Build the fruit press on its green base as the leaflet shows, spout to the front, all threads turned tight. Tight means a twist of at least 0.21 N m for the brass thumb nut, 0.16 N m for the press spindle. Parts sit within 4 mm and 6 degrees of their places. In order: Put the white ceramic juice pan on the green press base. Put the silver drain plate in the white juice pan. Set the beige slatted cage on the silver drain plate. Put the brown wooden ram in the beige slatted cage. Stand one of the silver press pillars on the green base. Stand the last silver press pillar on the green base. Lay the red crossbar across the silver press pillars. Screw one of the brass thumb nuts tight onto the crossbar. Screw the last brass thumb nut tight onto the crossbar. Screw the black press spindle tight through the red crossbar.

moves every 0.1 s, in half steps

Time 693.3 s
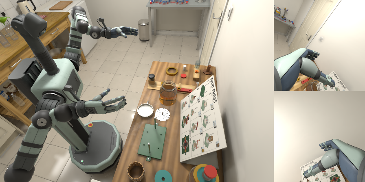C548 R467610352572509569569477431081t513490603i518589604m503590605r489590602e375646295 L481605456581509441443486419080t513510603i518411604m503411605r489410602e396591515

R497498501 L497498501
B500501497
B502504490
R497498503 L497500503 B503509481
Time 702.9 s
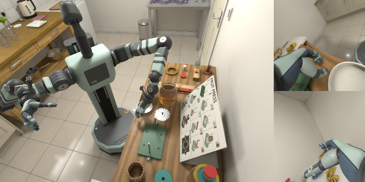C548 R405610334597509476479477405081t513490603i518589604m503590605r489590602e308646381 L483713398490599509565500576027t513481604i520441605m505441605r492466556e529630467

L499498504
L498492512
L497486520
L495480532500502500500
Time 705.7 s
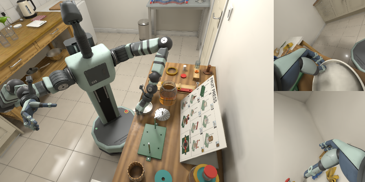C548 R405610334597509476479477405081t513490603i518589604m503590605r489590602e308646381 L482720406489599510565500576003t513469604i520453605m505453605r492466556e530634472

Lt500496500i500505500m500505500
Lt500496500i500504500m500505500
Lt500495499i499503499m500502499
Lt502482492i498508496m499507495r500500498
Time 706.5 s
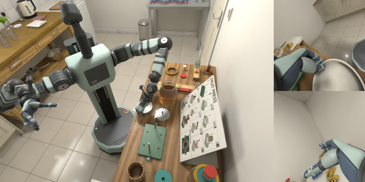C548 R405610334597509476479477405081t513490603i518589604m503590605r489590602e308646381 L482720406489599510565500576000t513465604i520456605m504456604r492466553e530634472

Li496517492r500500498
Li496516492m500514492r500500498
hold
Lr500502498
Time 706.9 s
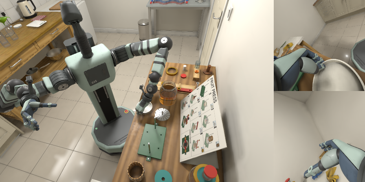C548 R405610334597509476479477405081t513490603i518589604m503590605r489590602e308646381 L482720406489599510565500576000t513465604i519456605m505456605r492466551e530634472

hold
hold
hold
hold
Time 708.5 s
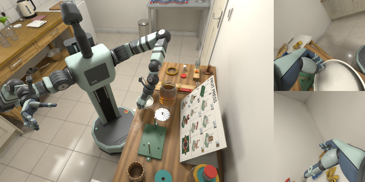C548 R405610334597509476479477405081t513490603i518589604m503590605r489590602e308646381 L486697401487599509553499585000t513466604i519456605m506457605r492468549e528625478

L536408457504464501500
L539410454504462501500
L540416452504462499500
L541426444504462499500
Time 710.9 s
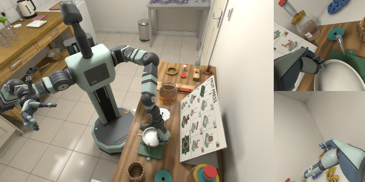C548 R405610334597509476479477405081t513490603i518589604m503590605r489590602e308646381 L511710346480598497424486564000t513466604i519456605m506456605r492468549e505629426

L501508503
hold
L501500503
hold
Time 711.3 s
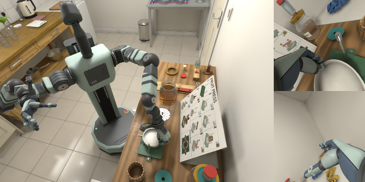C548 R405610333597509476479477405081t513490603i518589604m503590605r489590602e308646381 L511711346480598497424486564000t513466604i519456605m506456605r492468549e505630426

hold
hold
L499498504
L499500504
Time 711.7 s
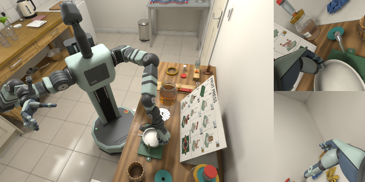C548 R405610333597509476479477405081t513490603i518589604m503590605r489590602e308646381 L511711346480598497424486564000t513466604i519456605m506456605r492468549e505630426

L501502504
L501506504502502501500
L501508504502504501500
L501506504
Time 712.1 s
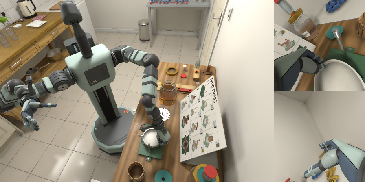C548 R405610333597509476479477405081t513490603i518589604m503590605r489590602e308646381 L511713347480598498425486565000t513466604i519456605m506456605r492468549e505631426

L501506504499502502500
L501506504
L501508504
L499508502
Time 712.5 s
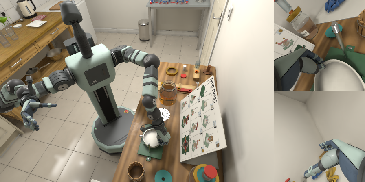C548 R405610333597509476479477405081t513490603i518589604m503590605r489590602e308646381 L511715347479598498426485566000t513466604i519456605m506456605r492468549e506632426

L499508502
L501508503
L501508504
L501508504
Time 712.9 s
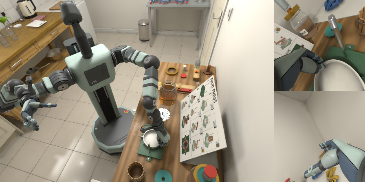C548 R405610333597509476479477405081t513490603i518589604m503590605r489590602e308646381 L511717347479598498426486566000t513466604i519456605m506456605r492468549e506633426

L501506503
hold
hold
hold
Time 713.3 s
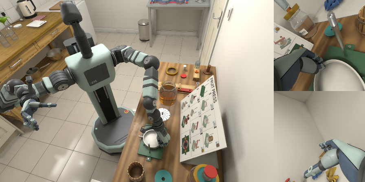C548 R405610334597509476479477405081t513490603i518589604m503590605r489590602e308646381 L511717347479598498426486566000t513466604i519457605m506457604r492468549e506634425

hold
Rr500499500
Ri501500500m501500500r500483501
Ri502500500r501456489
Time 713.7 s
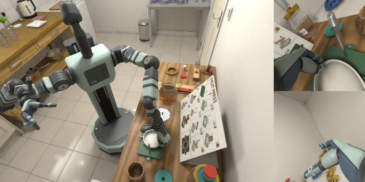C548 R405610334597509476479477405081t513490603i518589604m504590605r489580603e308646381 L511717347479598498426486566000t513466604i519457605m506457604r492468549e506634425

Rm502500500r502447464
Rr502464455
Rr501487466
hold
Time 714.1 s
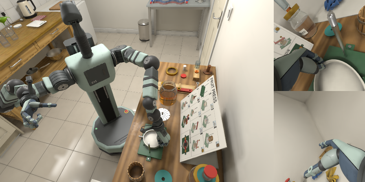C548 R405610334597509476479477405081t513490603i520589604m505590605r491534559e308646381 L511717347479598498426486566000t513466604i519457605m506457604r492468549e506634425

Rr500500495
hold
R507500505499498502500
R525508507501494509500
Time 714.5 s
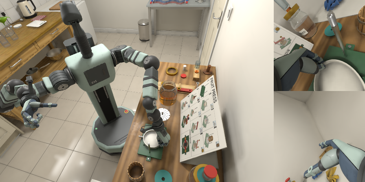C548 R406611334597511477480476405081t513489603i520589604m505590605r491534556e308646381 L511717347479598498426486566000t513466604i519457605m506457604r492468549e506634425

R548520508502488520500
R572532512502480526500
R593548518501474532500
R609564527502468537500e552438461
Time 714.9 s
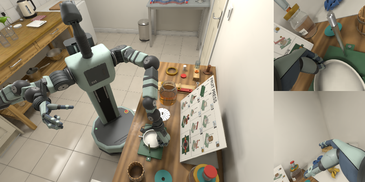C548 R423621337595532494501476403081t513489603i520589604m505590605r491534556e312635377 L511717347479598498426486566000t513466604i519457605m506457604r492468549e506634425

R618578539503462539500e565442453
R620592550506458538500e577448450
R614598561506454536500e589458451
R603598570508454532500e591474451
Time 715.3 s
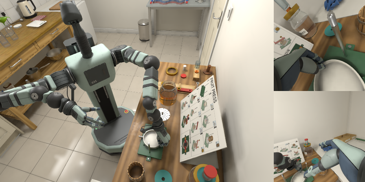C548 R448642349579556525539486409081t513489603i520589604m505590605r491534556e329624366 L511717347479598498426486566000t513466604i519457605m506457604r492468549e506634425

R588592575510458527500e587486456
R570580573510464520500e578496464
R549562559505470515500
R532540543504480508500
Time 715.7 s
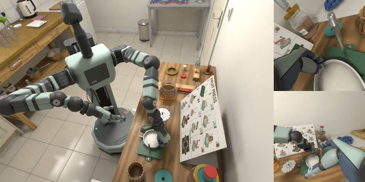C548 R461659364561564547562498421081t513489603i520589604m505590605r491534556e345622358 L511717347479598498426486566000t513466604i519457605m506457604r492468549e506634425

R515518524503490503500
hold
hold
hold
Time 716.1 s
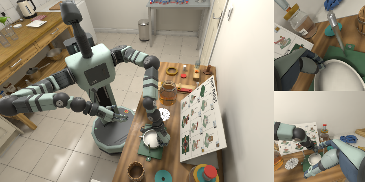C548 R462660366559564549564500423081t513489603i520589604m505590605r491534556e348622358 L511717347479598498426486566000t513466604i519457605m506457604r492468549e506634425

hold
hold
hold
R501498504
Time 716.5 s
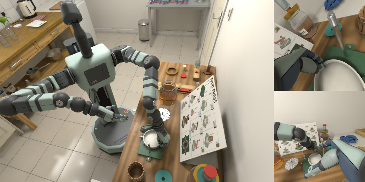C548 R462660366559564549564500423081t513489603i520589604m505590605r491534556e348622358 L511717347479598498426486566000t513466604i519457605m506457604r492468549e506634425

hold
hold
hold
Rt500503501i500494501m500497500 Lt502482492i498509496m499508496
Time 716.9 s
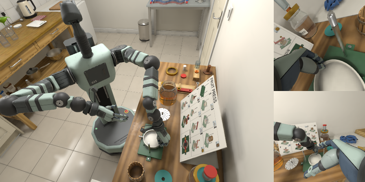C548 R462660366559564549564500423081t513489603i520589604m505590605r491534556e348622358 L511717347479598498426486566000t513466604i519457605m506457604r492468549e506634425

Rt500506501i500491501m500493500 L499498504t500498500i500501500m500501500
Rt500509501i500489501m500490500 Lt500501500i500499500m500499500
R499498502t500511500i500489500m500489500 L499496502
Rt500511500i500489500m500489500 Lt500500499i500499499m500499499
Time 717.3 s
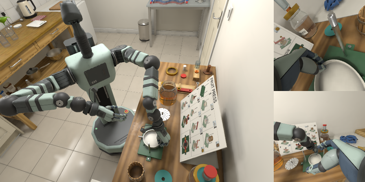C548 R462660366559564549564500423063t513500604i520575606m505578605r491534556e348622358 L511717347479598498426485566001t513469605i519455605m506455605r492468549e506633425

Rt500511500i500489500m500489500 Li500499500m500499500
Rt500511500i500491500m500489500 Lt500503499i500495500m500495500
Rt500506500i500496500m500495500 L501494503t500508500i500491500m500492501r500499503
Rt500504500i500497500m500495500 L501484503t500511500i501489500m500489500r500499504
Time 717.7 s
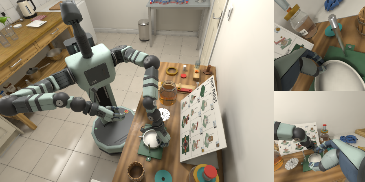C548 R462660366559564549564500423043t513511604i520565606m505567605r491534556e348622358 L511716347479598498426485566011t513473604i519449605m506449605r492468551e506633426

Rt500504500m500496500 L499470504t500512500i501488500m500488500r500499504
Rt500502500i500498500m500498500 L500448506498500499500t500511500i501489500m500488500r500499503
R501500504t501513498i500493499m500494498r500500498 L502426511495500502500t500511500i501489500m500488500r500499502
R509498510t500501500i501500500m500499500r500500499 L507412523489500507500t500512500i500489500m500488500r500499502
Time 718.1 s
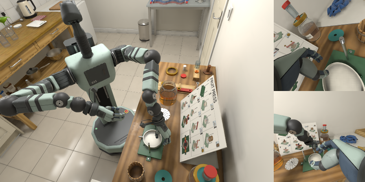C548 R462660366559564549564500423031t513518604i520561605m505562604r491534555e348622358 L511704348478597496426486566039t513487604i520435605m506435605r492467554e507627429

R524498517i500501500 L511406536486500510500t500510500i500490500m500490500e540460567
R547498529m500502501r500500501 L516406544483500513500
R566500542 L519406549480500514500
R580498549i500501500 L521410556478500514500
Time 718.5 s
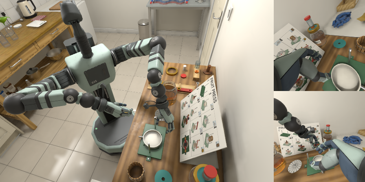C548 R474660372559564549564500423036t513515604i520563605m505563605r491534555e358618357 L515683357469593482427489567055t513495604i520427605m506427605r492466555e516618446

R587498554e604482505 L523416563478500516500
R589498554e606486512 L528434578478500516500
R587500554e603488519 L532454590478500516500
R585498553e601492527 L534478597478500516500
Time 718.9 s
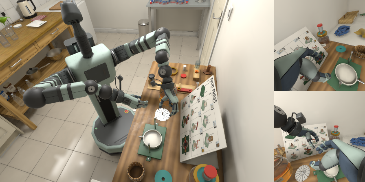C548 R493660384559564549564500423036t513515604i520564605m505563605r491534555e381614359 L521670374459585466428492569055t513495604i520427605m506427605r492466555e526619472

R585500553e599498532 L537494602480500514500
R586504551500500500500e595502537 L537502602482500515500
R582512550e592510540 L536502604480500514500
R567538540 L534502603480498514500
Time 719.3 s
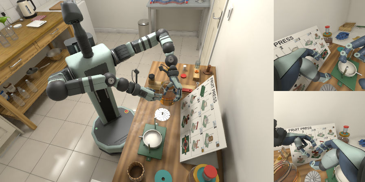C548 R513662395559564549564500423036t513515604i520564605m505563605r491534555e402614368 L529670396451574454428495569055t513495604i520427605m506427605r492466555e528635501

R549568530 L535502601480498514500
R529588519 L531502593481500512500
R514596509 L528502584483500511500
R505600504 L522500565488500509500
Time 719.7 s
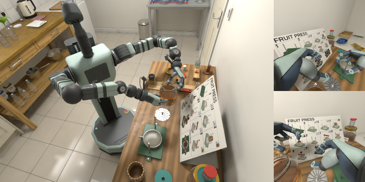C548 R519682399559564549564500423036t513515604i520564605m505563605r491534555e413624370 L537670415445562444428498569055t513495604i520427605m506427605r492466555e521655519

R502598501 L514500545492500506500
R498590499 L507500530494500504500
R497578501 L506498519497500503500
R497558501 L502498513
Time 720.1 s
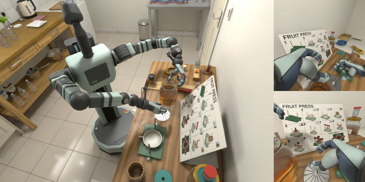C548 R519701399559564549564500423036t513515604i520564605m505563605r491534555e417636369 L539670421443558442428499569055t513495604i520427605m506427605r492466555e517661523

R497540501 L499498508
R497524501 L498498506497500501500
R497514501e503520499 L499498504
R498510499 L499498504500500500500
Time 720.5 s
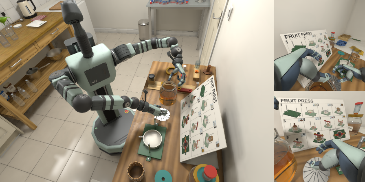C548 R520706399559564549564500423036t513515604i520564605m505563605r491534555e418641369 L539670422443557441428499569055t513495604i520427605m506427605r492466555e516662524

R496506499 L497498501
R496502501
R497502501
hold
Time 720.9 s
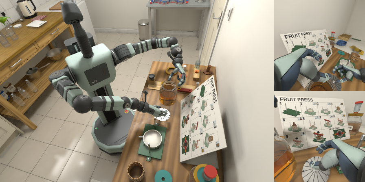C548 R519708399559564549564500423036t513515604i520564605m505563605r491534555e418643369 L539670422443557442428499569055t513495604i520427605m506427605r492466555e517662524

hold
hold
hold
R496498499
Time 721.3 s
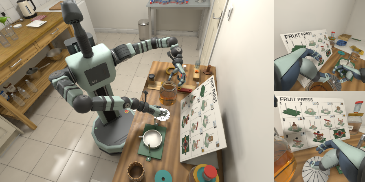C548 R519708399559564549564500423036t513515604i520564605m505563605r491534555e419643369 L539670422443557442428499569055t513495604i520427605m506427605r492466555e517662524

R494496498 L494498500
hold
hold
hold
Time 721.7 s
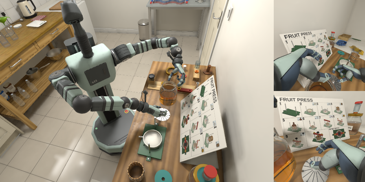C548 R519707399559564549564500423036t513515604i520564605m505563605r491534555e418642369 L539670422443557442428499569055t513495604i520427605m506427605r492466555e517662524

R495508507t500504500i500496500m500496500
R492520510t500505500i500495500m500495500
R493530508t500505500i500495500m500495500
R496534505t500505500i500495500m500495500
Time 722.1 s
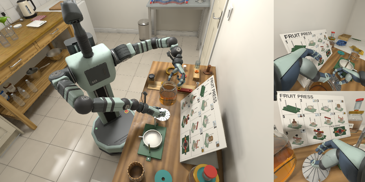C548 R518712400559564549564500423027t513519605i520559605m505559605r491534555e419645369 L539670422443557441428499569055t513495604i520427605m506427605r492466555e517662524

R497532501t500504500i500495500m500495500
R498522499501502498500t500504500i500495500m500495500
R496512501t500504500i500495500m500495500
R496502501500500500500t500504500i500495500m500495500
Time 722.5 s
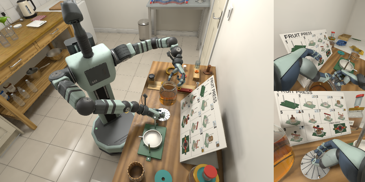C548 R518717400559564549563500423016t513524605i520553606m505552605r491534555e420649370 L539670422443557442428499569055t513495604i520427605m506427605r492466555e517662524

R497498501t500504500i500495500m500495500
Rt500505500i500494500m500495500
Rt500505500i500494500m500495500
Rt500505500m500495500
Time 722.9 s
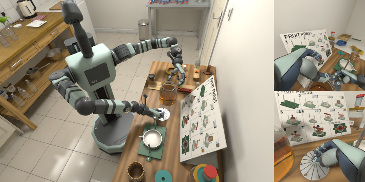C548 R518717400559564549564500423008t513527605i520548606m505548606r491534555e420649370 L539670422443557442428499569055t513495604i520427605m506427605r492466555e517662524

Rt500502499i500497499m500499499
Rt500508497i499495498m500497498r500500499
R498492499t501513495i498493497m500496497r500500497
R498480499t501516494i498492497m499494497
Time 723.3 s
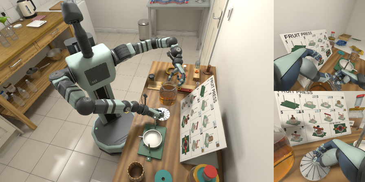C548 R518716400559564549564500423005t512529604i520547606m506546605r491534554e420648370 L539670422443557442428499569055t513495604i520427605m506427605r492466555e517662524

R497456501t502515495
R497430501500502500500i498492497r500500498
R497410501499504502500m500493497r500500498
R495400502499504502500r500500498
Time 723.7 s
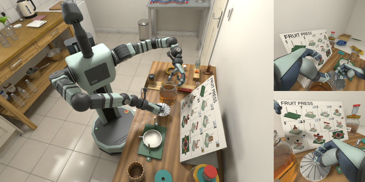C548 R518700400560565548562500422004t512530604i520547606m505546605r491534551e418639369 L539670422443557442428499569055t513495604i520427605m506427605r492466555e517662524

R495394502499506502500
R496392501499506504500r500501498
R493396489497506503500
R485404471497508503500e475446504
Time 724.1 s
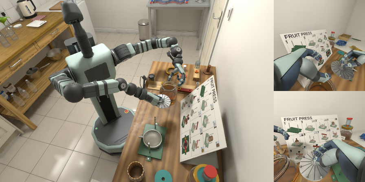C548 R518678398560567544558500419004t512529604i520547606m505546605r491535549e415624371 L539670422443557441428499569055t513495604i520427605m506427605r492466555e517662524

R473426448498512506500t504514496i498491497r500501498e468462493
R463456424497514508500
R459482410495512507500
R457494405496512505500
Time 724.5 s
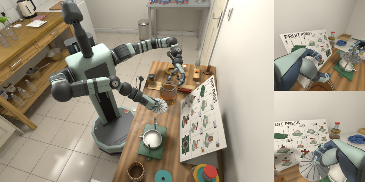C548 R510670381561571536550501413004t513529605i520547606m505546605r491536547e406617368 L539670422443557442428499569055t513495604i520427605m506427605r492466555e517662524

R456498406496514505500
R456500406495514507500 L497498501
R460514414495514507500
R465540424495514507500
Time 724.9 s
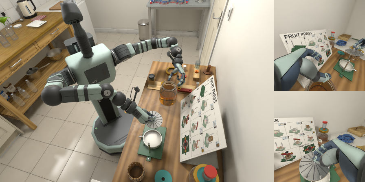C548 R502673361560575527541501409004t513530605i520547606m505546605r491536547e397617363 L539670422443557441428499569055t513495604i520427605m506427605r492466555e517662524

R475570445496512505500
R486590472497510503500e512552483
R493596491499506504500
R497588501499504502500
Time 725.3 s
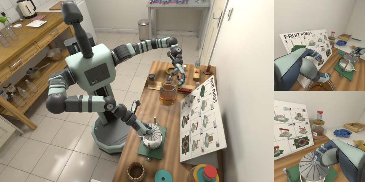C548 R499692355559577523535501406004t513530605i520547606m505546605r491536547e398626360 L539670422443557442428499569055t513495604i520427605m506427605r492466555e517662524

R497572501497504501500
R497554501
R497534501
R496522501
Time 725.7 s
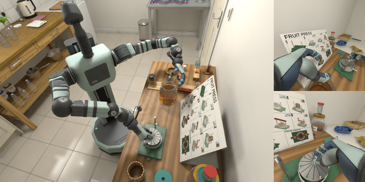C548 R499703355559578521534500406004t513529605i520547606m505546605r491536547e401633359 L539670422443557442428499569055t513495604i520427605m506427605r492466555e517662524

R496512501
R497506501
R497504501
R497502501
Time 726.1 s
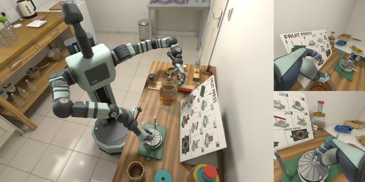C548 R499705355559578521534500406004t513529605i520547606m505546605r491536547e402635359 L539670422443557442428499569055t513495604i520427605m506427605r492466555e517662524

hold
hold
hold
R496500501499500497500
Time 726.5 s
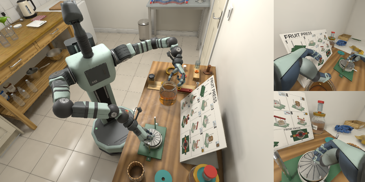C548 R499705355560578521534500406004t513529605i520547606m505546605r491536547e402635359 L539670422443557442428499569055t513495604i520427605m506427605r492466555e517662524

R496500501498500493500
R494502500496500488500
R494502500494500481500
R495502502493500478500
